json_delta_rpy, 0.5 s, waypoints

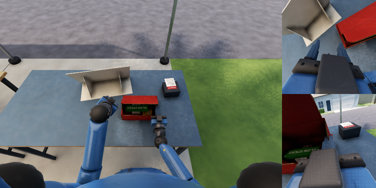R 523 -109 903, 100 1 -1, 1 -100 1, 2. L 499 173 1010, 70 3 -71, -45 -76 -48, 60. Base. Head 0 54. Camera 103 0 1634, 59 0 -81, 0 -100 0

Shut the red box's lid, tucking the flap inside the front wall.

{"right": {"position": {"x": 0.7, "y": -0.5, "z": -0.4}, "rotation": {"roll": 0.3, "pitch": 0.0, "yaw": -0.1}, "grip": 0.00}, "left": {"position": {"x": 29.8, "y": -29.7, "z": 35.3}, "rotation": {"roll": 15.9, "pitch": 13.6, "yaw": -23.6}}, "head": {"pan": 0.1, "tilt": 0.0}}
